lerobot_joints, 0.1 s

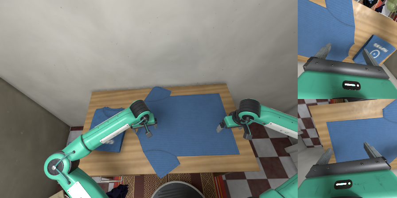R joints 134 64 -109 121 -64 98 -122, 438 -308 291, 0 0 -100, 4 100 0, 105. L joints 117 36 -93 104 -66 96 -109, 522 132 299, 0 0 -100, -3 100 0, 105. Torso joints 547. Base. Camera 218 98 1049, 55 -2 -84, -16 -98 -8
{"right_j1.pos": 133.7, "right_j2.pos": 63.6, "right_j3.pos": -109.2, "right_j4.pos": 120.9, "right_j5.pos": -63.5, "right_j6.pos": 98.0, "right_j7.pos": -121.9, "right_grip.pos": 95, "left_j1.pos": 116.5, "left_j2.pos": 35.9, "left_j3.pos": -93.3, "left_j4.pos": 104.5, "left_j5.pos": -66.1, "left_j6.pos": 96.5, "left_j7.pos": -108.9, "left_grip.pos": 95, "t1.pos": 547.1, "forward.pos": 0.0, "left.pos": 0.0, "turn_left.pos": 0.0}

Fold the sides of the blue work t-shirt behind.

{"right_j1.pos": 133.9, "right_j2.pos": 65.8, "right_j3.pos": -109.7, "right_j4.pos": 122.1, "right_j5.pos": -64.3, "right_j6.pos": 98.5, "right_j7.pos": -118.7, "right_grip.pos": 92, "left_j1.pos": 116.7, "left_j2.pos": 36.1, "left_j3.pos": -93.5, "left_j4.pos": 107.4, "left_j5.pos": -65.8, "left_j6.pos": 95.3, "left_j7.pos": -103.0, "left_grip.pos": 92, "t1.pos": 547.1, "forward.pos": 0.0, "left.pos": 0.0, "turn_left.pos": 0.0}
